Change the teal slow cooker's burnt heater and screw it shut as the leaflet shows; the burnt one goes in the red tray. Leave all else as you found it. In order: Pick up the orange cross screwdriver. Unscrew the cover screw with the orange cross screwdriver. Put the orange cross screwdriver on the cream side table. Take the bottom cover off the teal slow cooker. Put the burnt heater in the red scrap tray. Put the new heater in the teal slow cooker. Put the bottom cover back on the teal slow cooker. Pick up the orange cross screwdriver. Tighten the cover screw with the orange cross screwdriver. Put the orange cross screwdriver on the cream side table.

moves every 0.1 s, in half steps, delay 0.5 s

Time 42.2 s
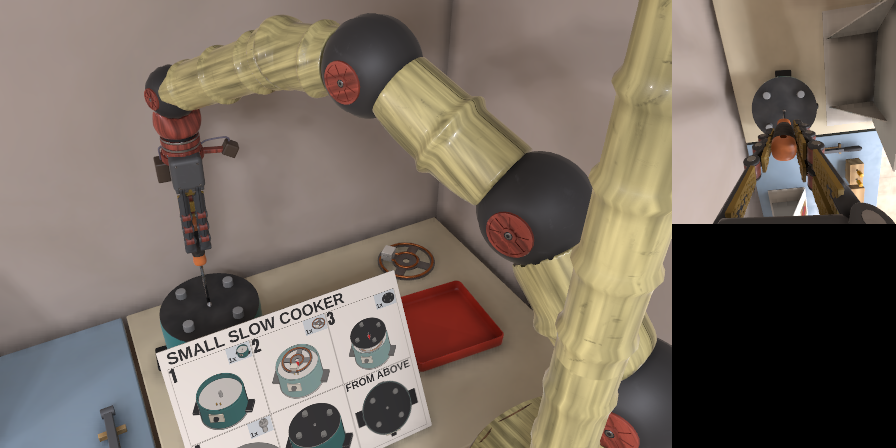C537 R430669471496600500525501403031e509565407

R501496497500618500500
R501494497500618500500
R502496499500618500500
R502496499501618502500
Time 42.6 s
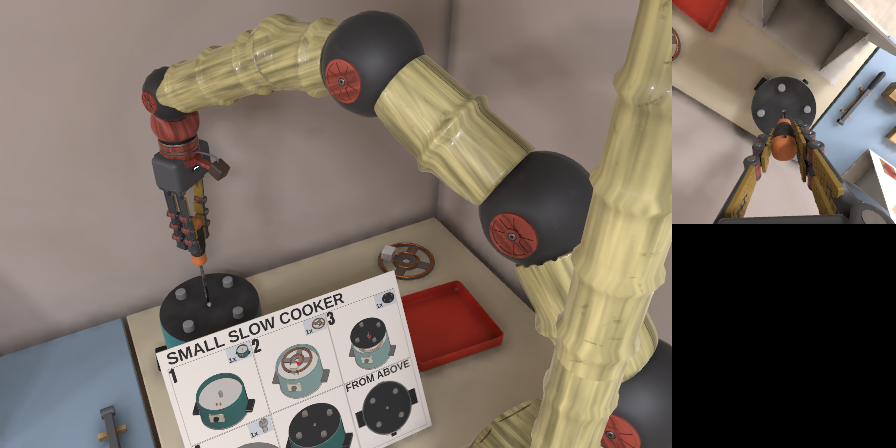C537 R430668471497600502445500417031e509563405

R502496499501618502500
R502494499499618503500
R503496501499618503500
R503496501500618500500
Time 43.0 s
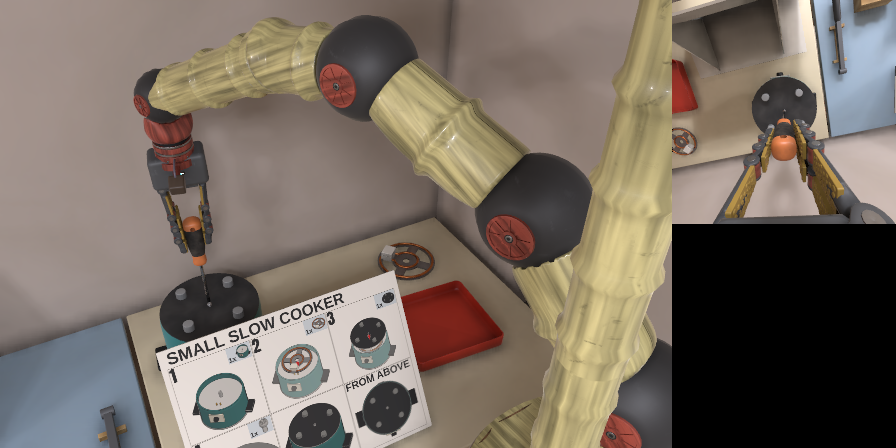C537 R429668471500600504401501485031e508564405

R503496501500618500500
R502494499500618500500
R504498500501610502500
R504504500501572502500
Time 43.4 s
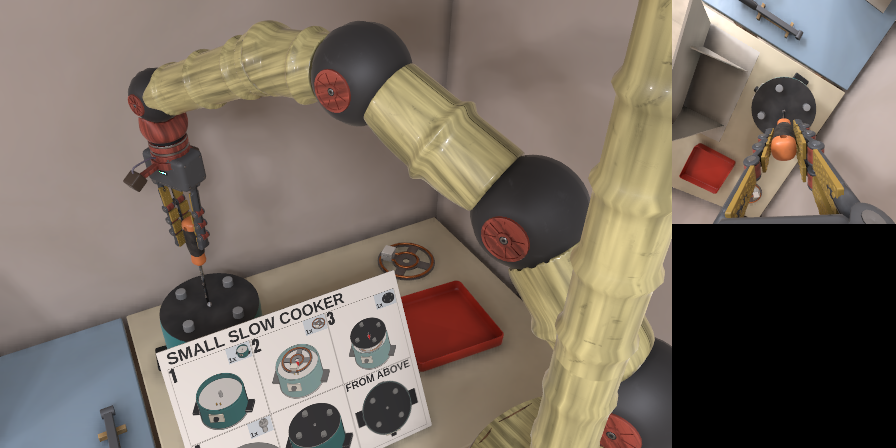C537 R429668471503600503422500563031e507566405

R504510500500522500500
R504508498500458500500
R503504496500410500500
R504504496501386502500
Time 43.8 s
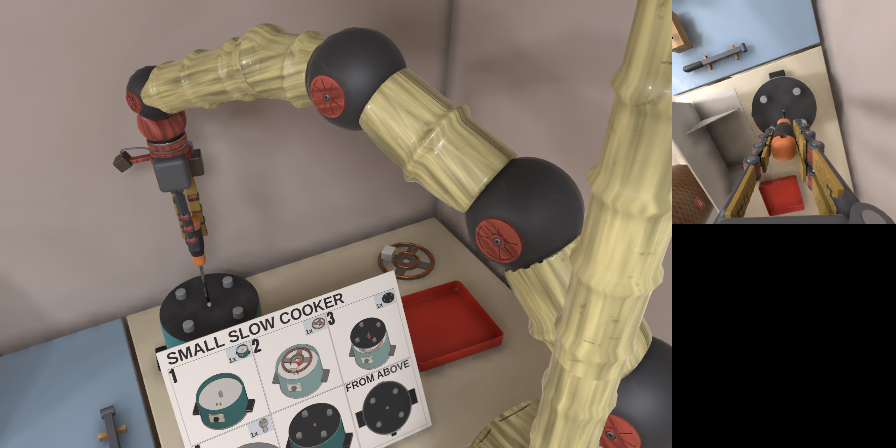C537 R429668471504600500494500600031e505568407

R503502496500382500500
R504502498500382500500
R505502497500380500500
R506502499500380500500
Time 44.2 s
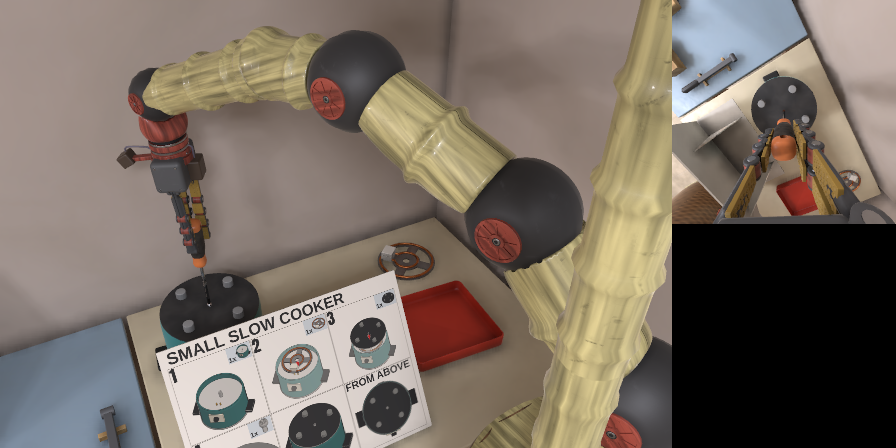C537 R429670471504600500496501600031e505569408

R506502499500380500500
R506502499500380500500
R506502499500380500500
R506502499500380500500
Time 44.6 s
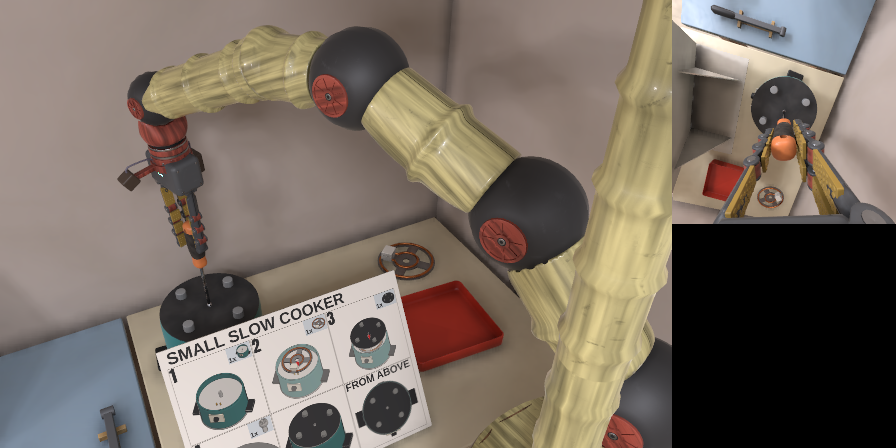C537 R429670471503600503424501565031e505568406

R504502500500382500500
R504502500500382500500
R504502500500380500500
R504502500502380499500
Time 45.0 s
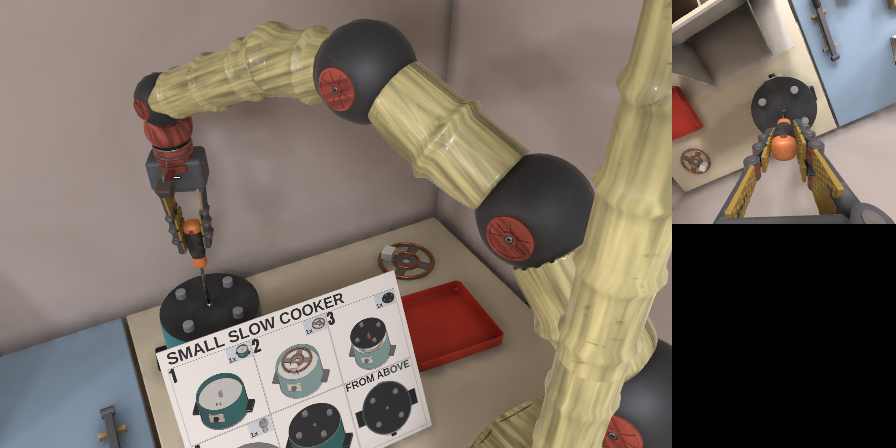C537 R430670471500600504401500487031e507565405

R504502500503380501500
R504502500501380502500
R504502500500380500500
R503502501502380499500
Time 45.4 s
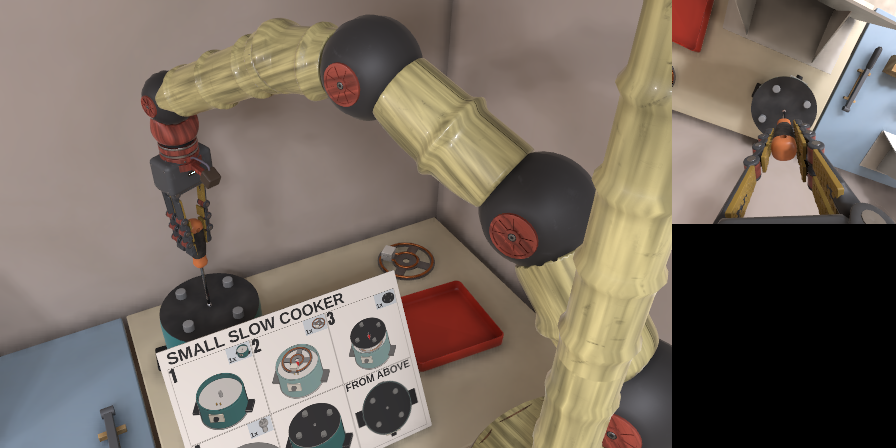C537 R430670471497600502443500418031e509564406

R503502501502380499500
R503502501500382500500
R503502501501382502500
R504502498503380501500
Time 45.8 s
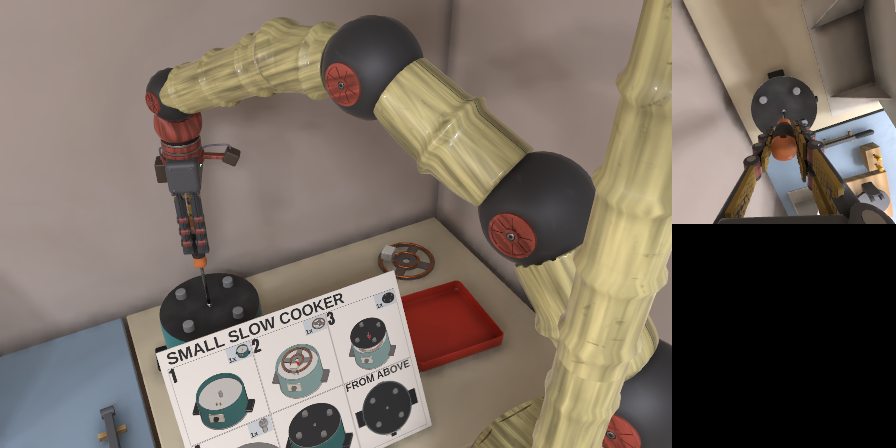C537 R430670471496600499523500403031e509565407

R503502496503388501500
R502502499503426501500
hold
R504502500
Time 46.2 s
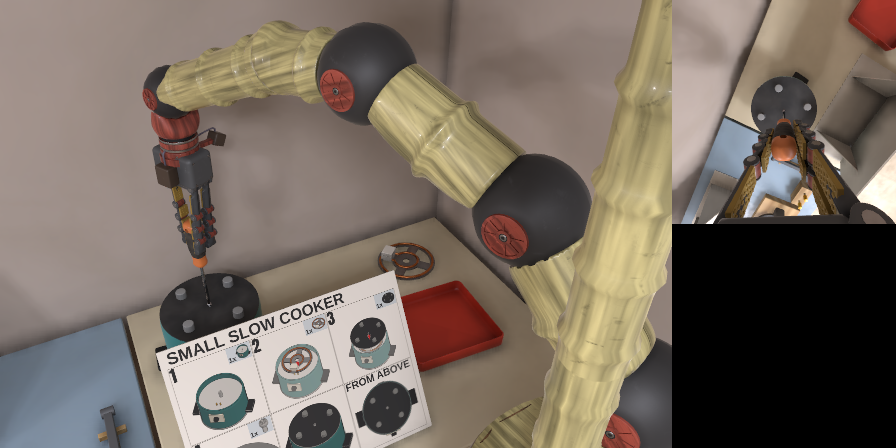C537 R430670472498600496587500451031e508567409

hold
hold
R502494499
R502486499500506500500
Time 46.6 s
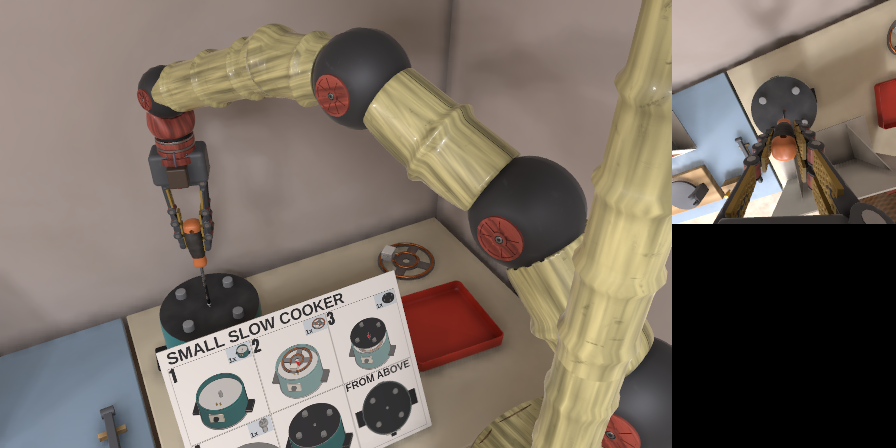C537 R429670472501600496599500513031e506569409

R504484498500546500500
R506486499501588502500
R508492498501612502500
R507494496498618501500
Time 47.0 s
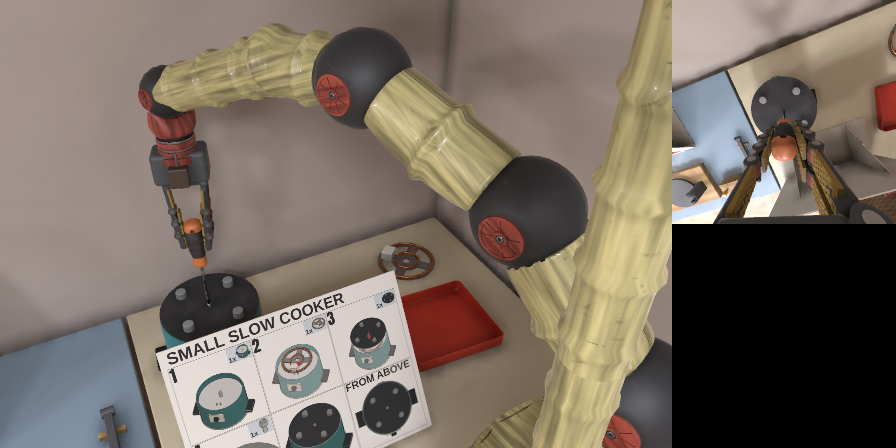C537 R430670472500600496599500513031e507569409

R505496497498618501500
R504498498500618500500
R504496498500618500500
R504494496500618500500
